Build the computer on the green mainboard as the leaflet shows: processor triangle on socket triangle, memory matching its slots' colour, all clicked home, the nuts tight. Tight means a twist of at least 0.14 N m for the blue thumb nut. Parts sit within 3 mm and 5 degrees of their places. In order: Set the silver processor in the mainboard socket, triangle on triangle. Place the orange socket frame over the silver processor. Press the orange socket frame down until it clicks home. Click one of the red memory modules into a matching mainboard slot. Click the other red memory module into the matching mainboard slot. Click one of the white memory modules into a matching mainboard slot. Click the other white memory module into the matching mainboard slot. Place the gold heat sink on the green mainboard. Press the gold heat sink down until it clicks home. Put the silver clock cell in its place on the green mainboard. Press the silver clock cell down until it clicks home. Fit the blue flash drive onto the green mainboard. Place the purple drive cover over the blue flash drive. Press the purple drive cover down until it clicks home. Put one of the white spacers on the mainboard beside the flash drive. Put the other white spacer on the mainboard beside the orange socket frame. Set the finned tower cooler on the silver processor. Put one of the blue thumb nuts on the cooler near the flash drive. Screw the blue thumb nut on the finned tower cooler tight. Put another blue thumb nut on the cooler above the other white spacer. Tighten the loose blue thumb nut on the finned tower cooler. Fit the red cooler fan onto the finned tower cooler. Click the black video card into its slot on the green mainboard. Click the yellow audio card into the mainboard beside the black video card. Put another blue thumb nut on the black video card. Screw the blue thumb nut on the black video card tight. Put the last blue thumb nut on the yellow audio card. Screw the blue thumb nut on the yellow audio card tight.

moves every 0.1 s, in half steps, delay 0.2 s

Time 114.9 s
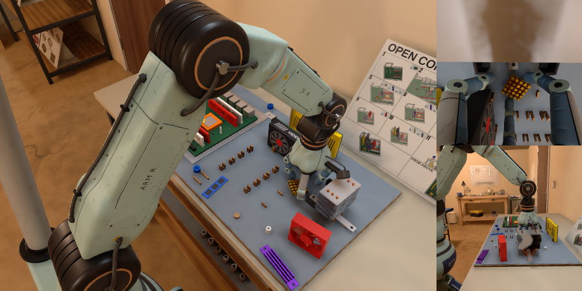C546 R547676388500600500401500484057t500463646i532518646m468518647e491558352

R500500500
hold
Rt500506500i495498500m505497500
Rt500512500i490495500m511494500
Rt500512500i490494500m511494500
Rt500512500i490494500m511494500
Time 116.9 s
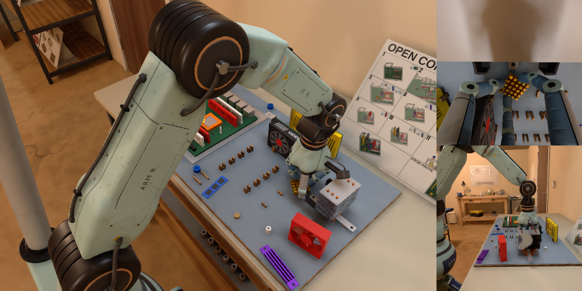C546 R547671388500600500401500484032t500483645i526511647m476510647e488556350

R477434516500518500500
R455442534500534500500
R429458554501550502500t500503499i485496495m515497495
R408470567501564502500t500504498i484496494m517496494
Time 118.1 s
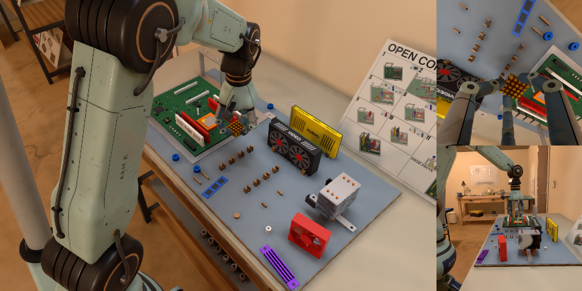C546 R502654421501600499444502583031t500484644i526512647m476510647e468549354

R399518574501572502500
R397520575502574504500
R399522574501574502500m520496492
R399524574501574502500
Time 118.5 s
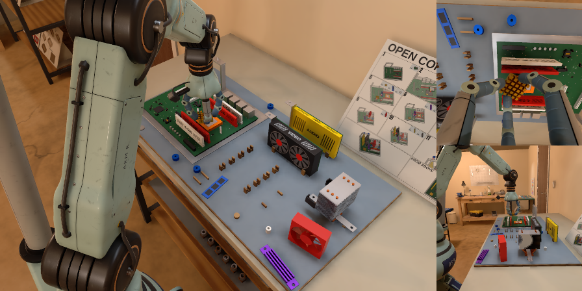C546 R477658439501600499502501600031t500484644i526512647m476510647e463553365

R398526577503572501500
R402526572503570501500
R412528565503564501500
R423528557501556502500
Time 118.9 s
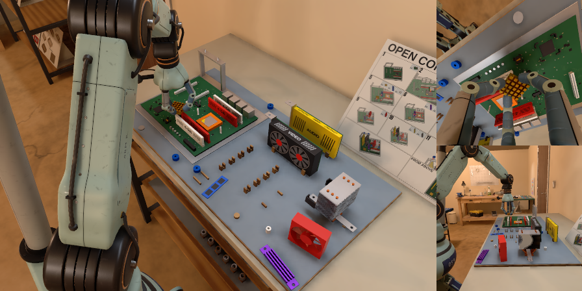C546 R455663455501600499554500584031t500484644i526512647m476510647e456560378

R447522541502538504500
R468516525503524501500
R487508509
R496502502501502502500t500501500i485497495m515498495
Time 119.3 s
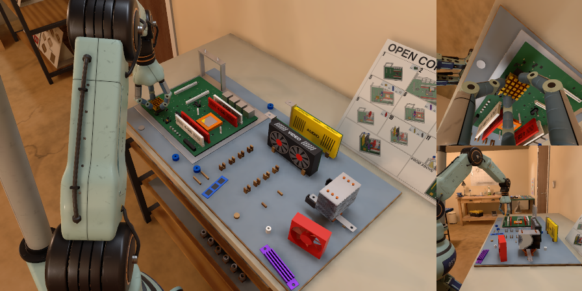C546 R443667464501600499576500565031t500484644i526512647m476510647e450567387

hold
Rt500501500
hold
hold
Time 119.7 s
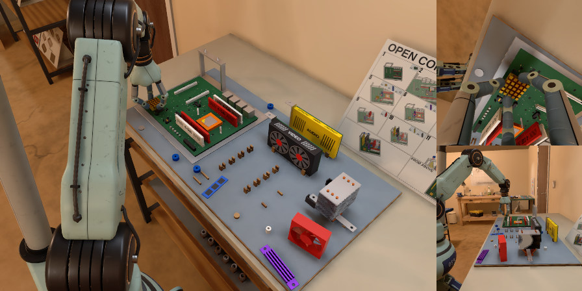C546 R442668465500600500578500563032t500483645i526512647m476510647e450567387

hold
R501500502
R504498503
R510498506502496499500
R513500507
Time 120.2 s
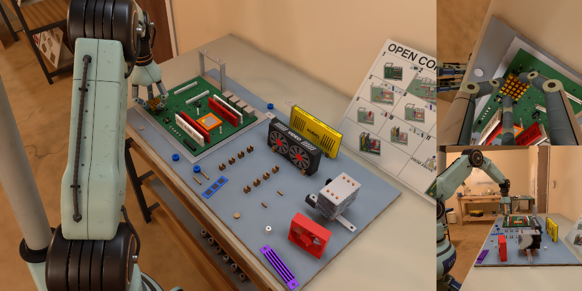C546 R443668465500600500578500563032t500483645i526512647m476510647e450568387

R507500505500496500500
hold
R500500500500500500500
hold
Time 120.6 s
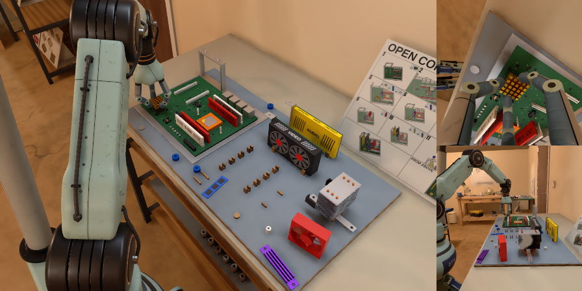C546 R444668466500600500576500565032t500483645i526512647m476510647e451568387

hold
Ri484497495
hold
Rm516497494
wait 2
R500502500
R499506498
R499510498
R500512500
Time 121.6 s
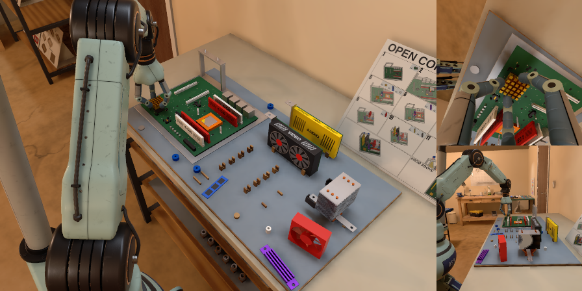C546 R444668466500600500576500565032t500483645i526512647m476510647e451568387

R500512500
R500510500
R500510500
R502510499
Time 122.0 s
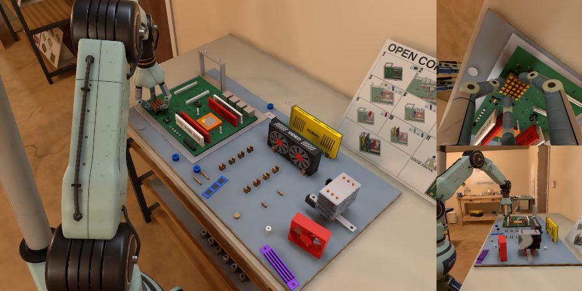C546 R444671466500600500576500565032t500483645i526512647m476510647e451569388

R502510499
R500506500
R500504500
R500504500m516498495
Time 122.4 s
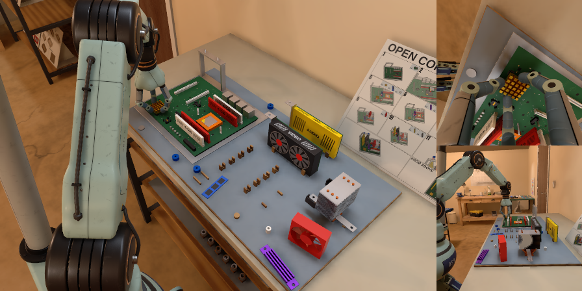C546 R444673466500600500576500565032t500483645i526512647m476510647e451570389

R500506500
R500508500t500502499i483497494m517497494
Rt500504498i481496493m518496493
R500500500t500505498i480496493m520496492
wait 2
Rt500504498
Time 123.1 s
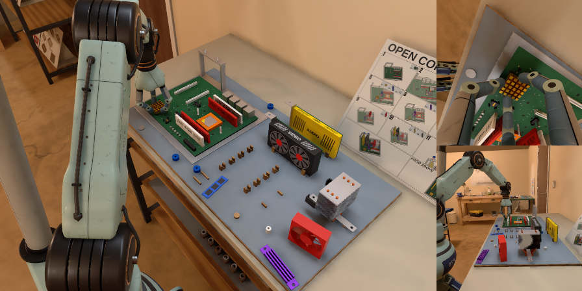C546 R444673466500600500576500565031t500484645i526512647m476510647e451570389

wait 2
Ri483494494m517494494
Rt500502500i492498498m508498498
Rt500499500i500501500m500501500
Rt500498500i502502500m498502500
Rt500496500i503503500m496503500
Rt500486501i507506500m493506500
Ri506506500m495506500
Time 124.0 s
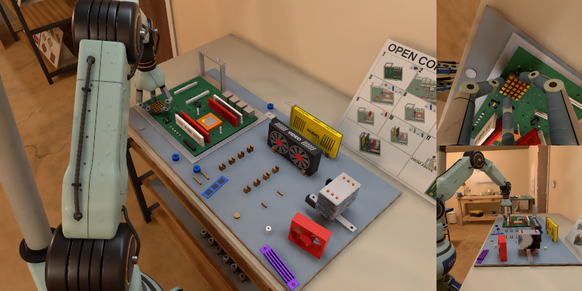C546 R444673466500600500576500565037t500481645i529513647m473511647e451570389

Rt500490501i501503500m499504500
Ri496500500
R500494500
R500486500t500499500
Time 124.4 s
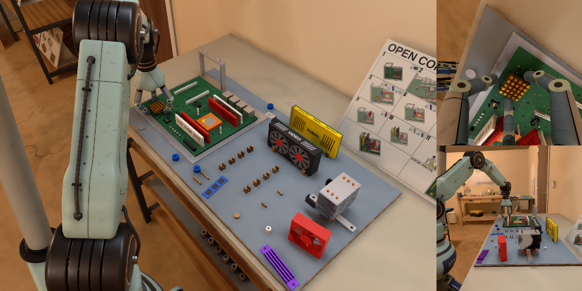C546 R444673466500600500576500565052t500468646i531517647m470517647e451570389

R500478500t500499500
R500476500
R500482500
hold
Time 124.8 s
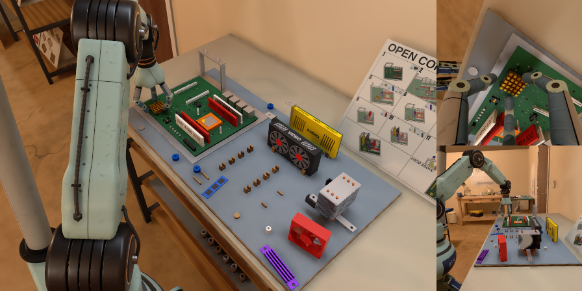C546 R444668466500600500576500565051t500467646i529517647m470517647e451568388

hold
Rt500502500i497498499m503498499
R501500502t500512500i489494499m511494499
R505500506i489494500m511494500
R506500508t500512500i490494500m510494500
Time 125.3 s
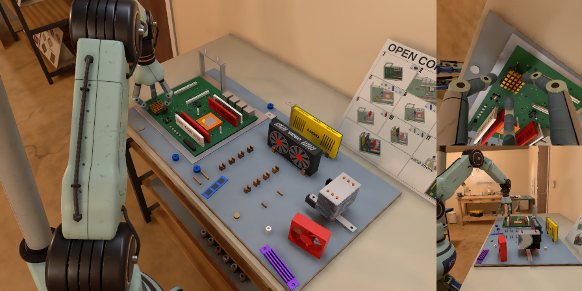C546 R444668466500600500576500565044t500470647i526515646m473515647e451568387

R506500508t500502499i498499499m502499499
R505500506t500511495i487492493m514492493
R501502502t500504500i496498500m504498500
R500502500t500510496i487492494m513492494
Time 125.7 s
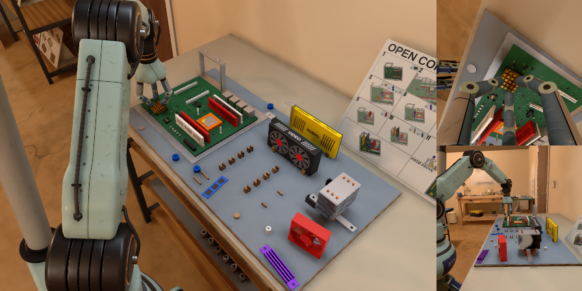C546 R446668468500600500576500565015t500484644i513508644m487508644e451569388

Rt500518490i478487484m522487484
R500502500t500498501i502501501m498501501
Rt500502500i496498499m504498499
Rt500492505i508506506m492506506
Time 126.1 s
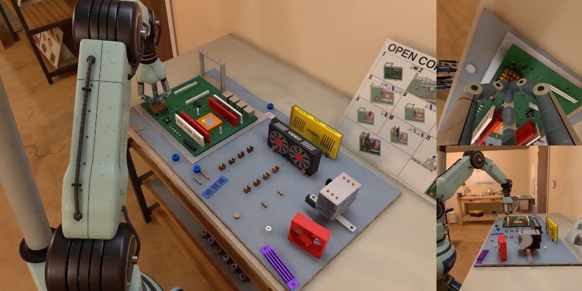C546 R446668468500600500576500565000t500491642i506503641m494502641e451569389

Rt500501500i498500500m502500500
R500504500t500495503i507504504m494504504
R500508500
R500508500
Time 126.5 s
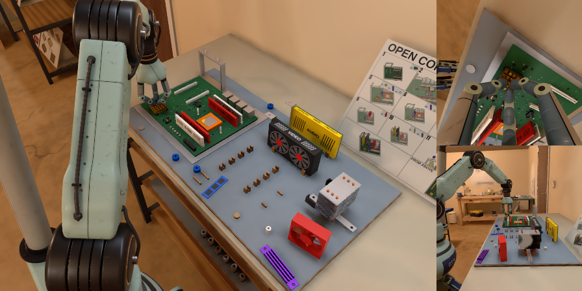C546 R445669468500600500576500565006t500488645i509505644m491505644e451570389

R500508500
R500508500t500499500
R500510500
R500514500i500501500m499501500
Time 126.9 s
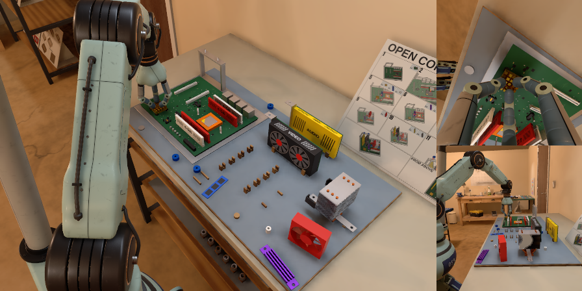C546 R445670468500600500576500564014t500485646i514507646m487507646e451570389

R500516500
R500520500t500499501
R500524500m499501501
R503524501t500502500i496498499m503498499
R503528501t500506498i491495496m509495496
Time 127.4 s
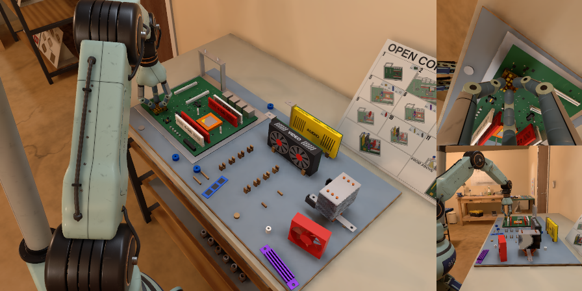C546 R445671468500600501576499565014t500485646i513508646m487508646e451570389

R503530501t500510495i486492492m513492492
R502500504t500509496m511493494
R505498506i494497496
Ri494498497
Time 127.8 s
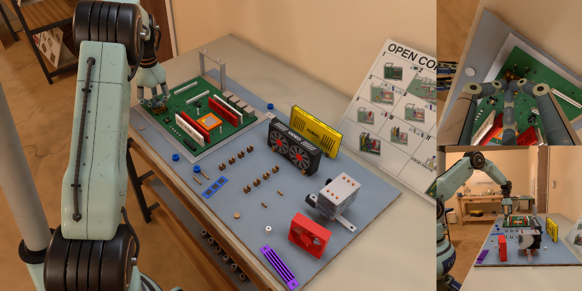C546 R445671467500600500576500565000t500491643i506502642m494502642e451571389

Rt500505498i494497497
Rm507497497
hold
R502496499t500493503i508505504m492505504
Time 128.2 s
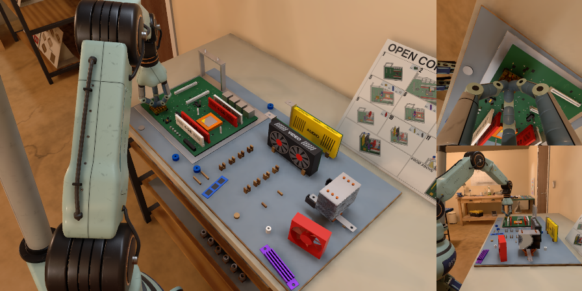C546 R446671468500600500576500565000t500491643i506503642m494503642e451571390

R501490497
R499484498t500494503
R500482500
R500486500m499501501
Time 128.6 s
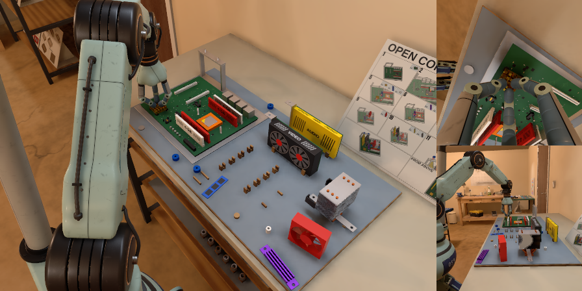C546 R446668468500600500576500565014t500485646i513507646m487507646e451570389

R500494500
hold
hold
R500500500t500498500i502501501m498501500
Rt500485504i513508505m487508504
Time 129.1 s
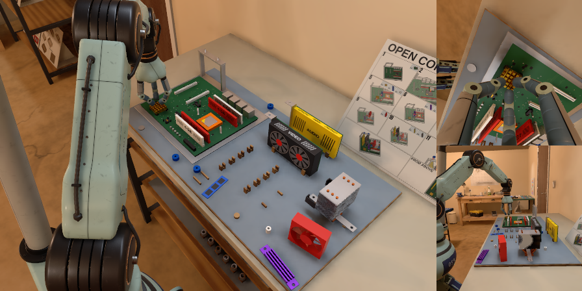C546 R446667468500600500576500565016t500484647i514508646m486508647e451569388

Rt500463506i533519506m467519506
Rt500448502i548528501m452528501
Rt500453497i544526496m456526496
Rt500469494m471517494
Rt500484495
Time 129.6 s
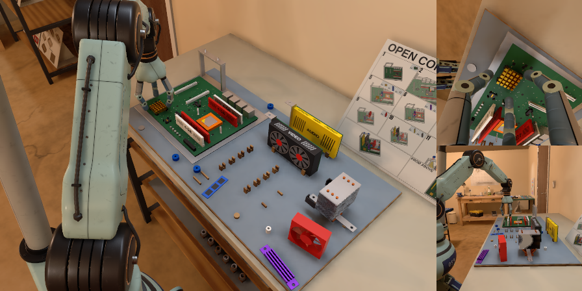C546 R446667468500600500576500565117t500433651i558533651m442533651e451569388

Ri505503498
hold
Rt500501500
R499500498t500511501i492495500m508495500
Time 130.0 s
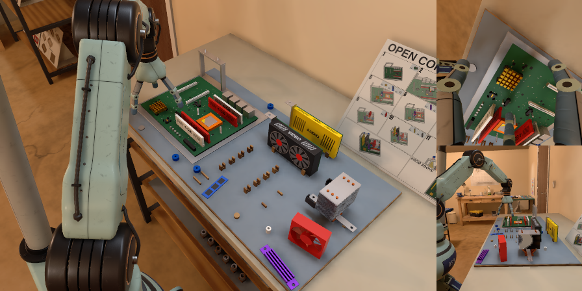C546 R446667468500600500576500565142t500417646i571541647m429541647e451569388

R494500492t500514500i490494499m510494499
R489500483t500511500i491495499m509495499
R484500472t500507499i492495499m508495499
R478500466500502500500t500505500i490494500m510494500
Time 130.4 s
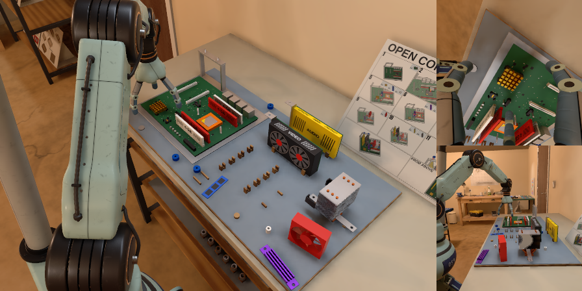C546 R445667466500600500576500564127t500429647i562536647m438536647e451568387

R475504464t500505500i489494500m510494500
R474506462500502500500t500506500i489494500m510494500
R476512461498502501500t500507500i490494500m510494500
R477518464498502501500t500507500i489494500m510494500
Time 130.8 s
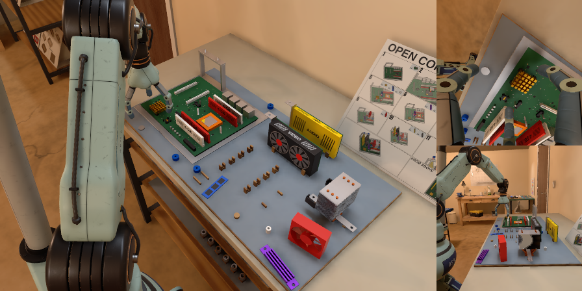C546 R439668458500600501577499563102t500437647i549528647m450529647e450563382

R477526467t500508500i489494497m510494498
R482526473500502500500t500508500i490494493m510494494
R489522483t500509500i489494488m510494490
R494516492t500509500i490494489m511494488
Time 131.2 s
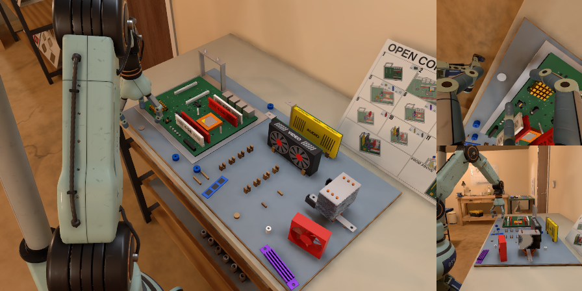C546 R434673451500600500578500562076t500447647i536521644m463521644e448561380

Rt500512494i490494493m510494492
R499502498t500512490i491495497m510495496
Rt500512488i495497499m507496499
Rt500512491i496498499
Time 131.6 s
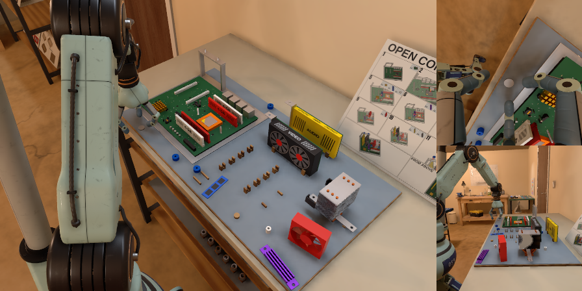C546 R434675450500600500578500562051t500459644i525514633m474515634e448561380

Rt500509495i498499500
Rt500507498
Rt500505499
Rt500497501i495497497m506497497
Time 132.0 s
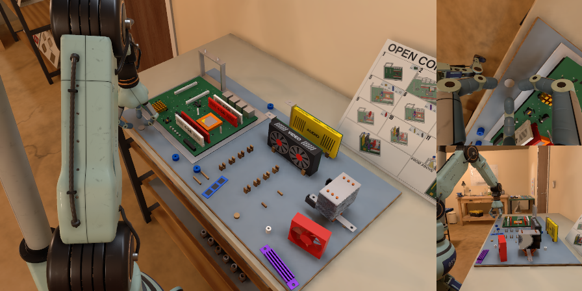C546 R434675449500600500578500562033t500473633i520512633m480512633e448561380

Rt500502500i500499500m501500500
Ri501500500
hold
hold
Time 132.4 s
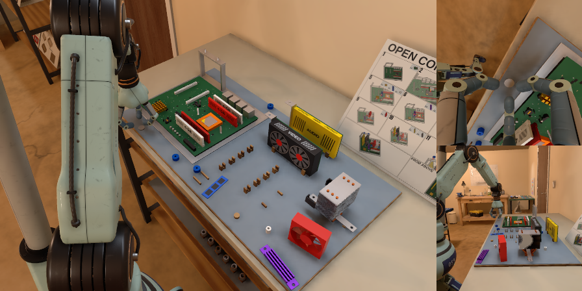C546 R434675449500600500578500562029t500474633i518510632m482511632e448561380

Rm499500500
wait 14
R500502500
R503506501
R503510501
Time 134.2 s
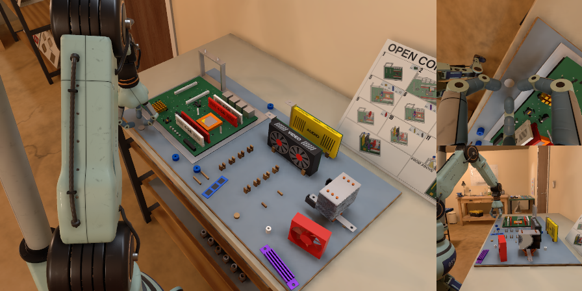C546 R434675449500600500578500562030t500477633i520511632m480511633e448561381

R502512499
R500512500
R500510500
R500510500
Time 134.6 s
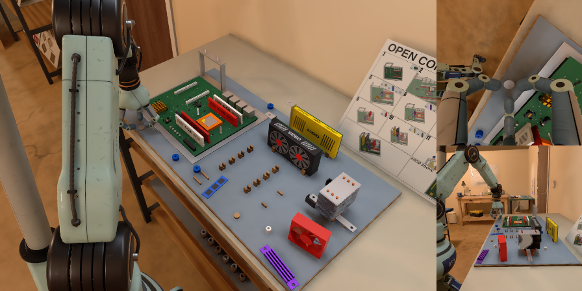C546 R434678449500600500578500562030t500477633i520511632m480511633e448562382

R500512500
R500510500
R500506500
R500504500
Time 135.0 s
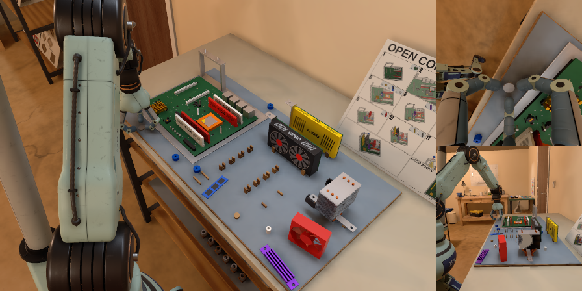C546 R434680449500600500578500562030t500477633i520511632m480511633e448563383

R500504500
hold
R500502500
R500504500
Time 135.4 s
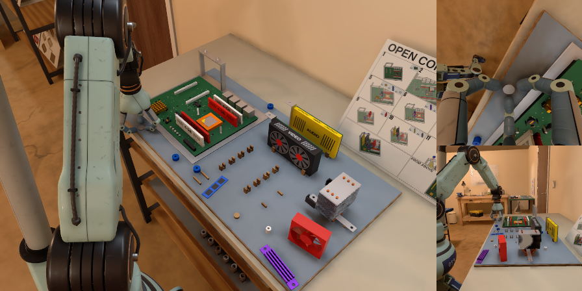C546 R434681449500600500578500562030t500477633i520511632m480511633e448563383

R500504500
R500500500
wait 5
Rt500504500i497499500m503499500
Rt500505500i496498500m504498500
hold
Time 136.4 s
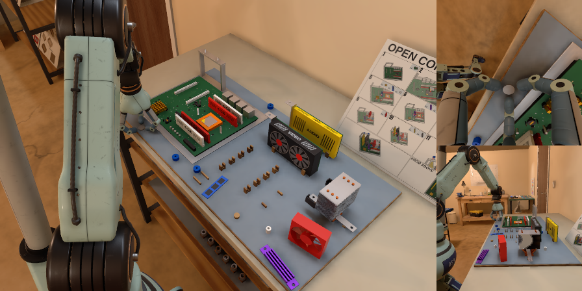C546 R434681449500600500578500562029t500477632i520511632m480511632e448564383

Rt500504500i496498500m504498500
Rt500503500i496498500m504498500
Rt500503500i496498500m504498500
R500502500t500504500i496498500m504497500
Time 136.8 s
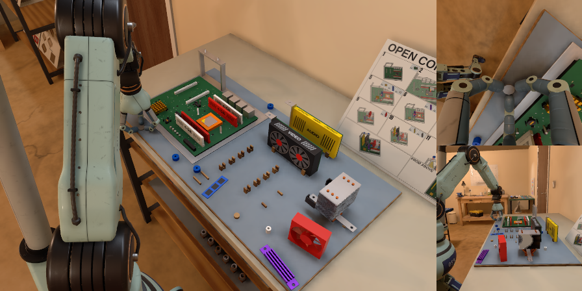C546 R434681449500600500578500562018t500483632i515509632m485509632e448564383

Rt500499500i496498500m500499500
R500504500t500501499i498499498m502498498
Rt500502497i496497496m505497496
R499502498t500503498
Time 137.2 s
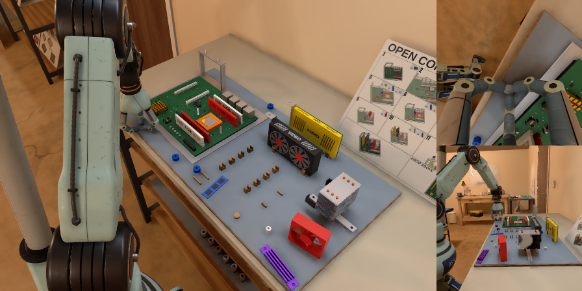C546 R434681450500600500578500562015t500484632i513507632m486508632e448564383

Ri496498498
Rm504498498
hold
hold
R500490500
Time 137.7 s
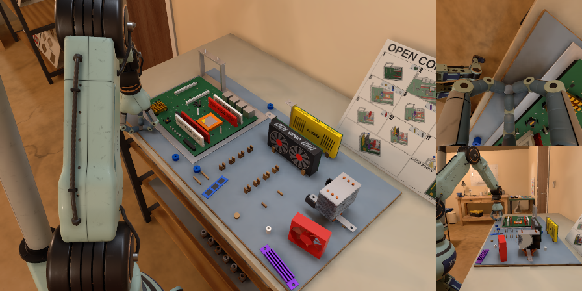C546 R434681449500600500578500562014t500484632i513507632m487508632e448563383

R500478500
R508470503500506500500
R522468504500516500500
R546472510500534500500
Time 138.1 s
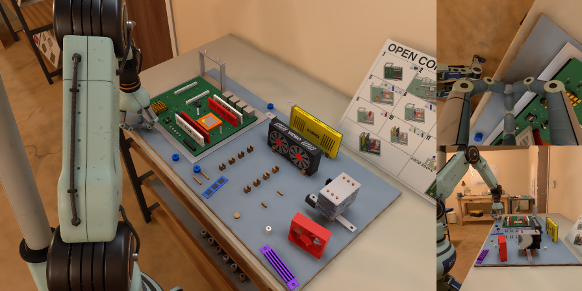C546 R435676450500600500580500559014t500484632i513507632m487508632e448562381

R565476514500548500500
R570484514498552501500
R563492513500546500500
R547498509500534500500
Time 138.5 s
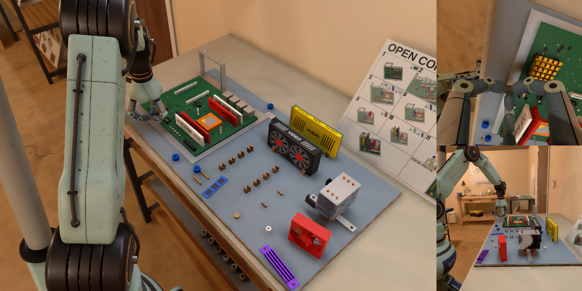C546 R449671452500600500596501528014t500484632i513507632m487508632e453561380

R530500505500522500500
hold
R503500501
hold
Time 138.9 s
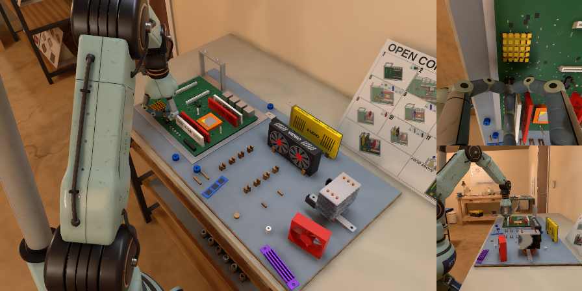C546 R454671453499600500599501515014t500484632i513507632m487508632e456562380

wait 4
R499502498
hold
R499504498
R499508498502502499500
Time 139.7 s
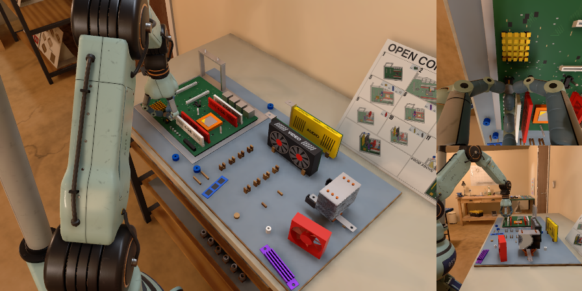C546 R454672453500600500599500515014t500484632i513507632m487508632e456562380

R500510500
R500510500
R500510500
R500508500
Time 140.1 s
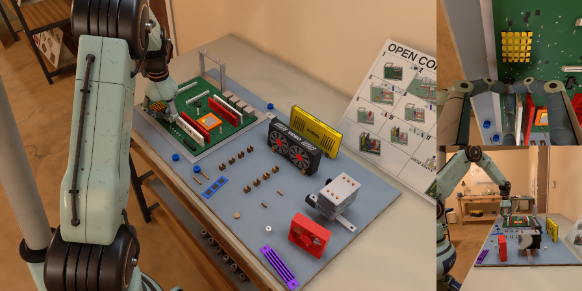C546 R454674453500600500599500514014t500484632i513507632m487508632e456562380

R500508500
R500510500
R501510502
R500506500
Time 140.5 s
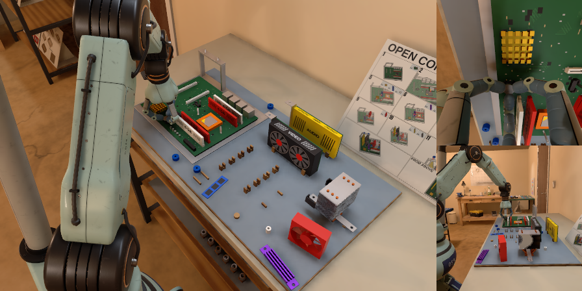C546 R454676453500600501599500514014t500484632i513507632m487508632e456563381

R500504500
R500504500t500502499i496497497
R500506500
R500508500
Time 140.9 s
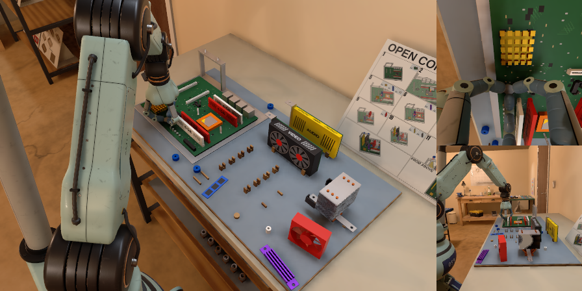C546 R454676453500600501599500514014t500484632i513507632m487508632e456563382

R500500500
hold
hold
hold
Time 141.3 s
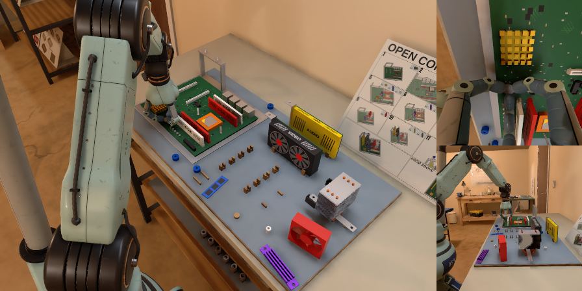C546 R454676453500600501599500514014t500484632i513507632m487507632e456563382

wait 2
Rt500501500i498499499m502499499
Rt500501500i499500500m501500500
Rt500498500i502501500m498501500
Rt500497500
hold
